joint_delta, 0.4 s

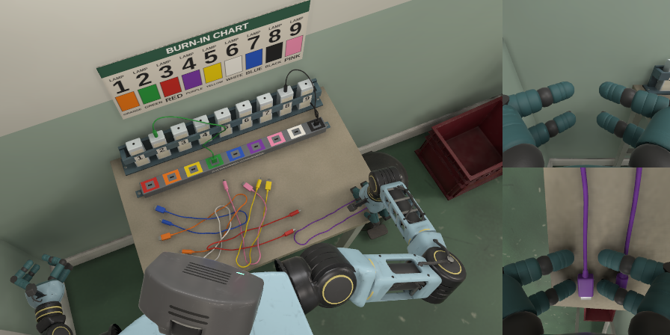R joints -43 59 21 94 63 -67 -14, 266 -537 792, 0 0 -100, 99 12 0, 21, tips 19 -19 109, 19 19 109, -19 19 109, -19 -19 109. L joints -30 91 -34 125 109 66 52, 417 364 976, 100 0 -9, 0 -100 0, 22, tips 19 19 109, 19 -19 109, -19 -19 109, -19 19 109. Torso joints 772. Base. Camera -39 -51 2125, 39 -14 -91, -37 -93 -1

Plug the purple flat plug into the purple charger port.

R504499494496500503499491t500505500i500496500m500495500r500505500 L500501500501501500499499i500500500m500500500r500500500 B500500500
